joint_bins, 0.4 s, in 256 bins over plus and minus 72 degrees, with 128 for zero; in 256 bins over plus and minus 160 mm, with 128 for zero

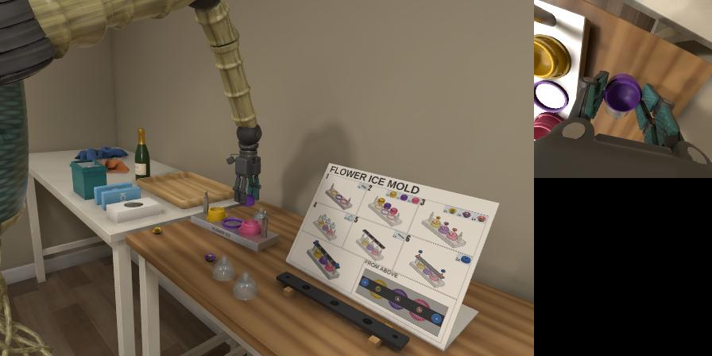R joints 115 -5 1 83 3 -31 -76, 843 -168 80, 2 0 -100, 98 -21 1, 56. Torso joints 824. Base. Camera -172 -769 451, 86 44 -25, 47 -88 6

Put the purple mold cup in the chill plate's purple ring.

139 131 129 154 126 143 127 110 128 128 128 128
